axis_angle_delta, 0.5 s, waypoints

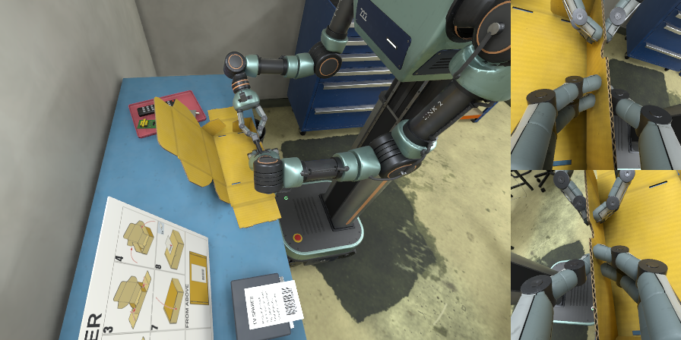R 369 -59 60, -22 76 -62, 96 5 -28, 0, tips 0 -7 144, 12 5 145, -12 11 147. L 365 21 49, -14 -78 -61, -96 -4 28, 0, tips 0 10 146, 12 -2 144, -12 -6 145. Base. Camera 516 517 662, -15 -57 -81, -98 18 6

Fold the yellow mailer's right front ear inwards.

right position: -0.1 0.0 -0.9; rotation: -0.49 -0.53 -0.69 0.6; gripper: 0.0; thumb: 0.0 2.0 -1.2; index: 0.0 -1.2 -0.6; middle: 0.0 -1.8 -0.9
left position: -0.5 0.0 0.1; rotation: -0.02 -0.97 0.23 11.0; gripper: 0.1; thumb: 0.0 0.3 0.0; index: 0.0 -0.2 0.0; middle: 0.0 -0.3 0.0
base: 0.0 0.0 0.0
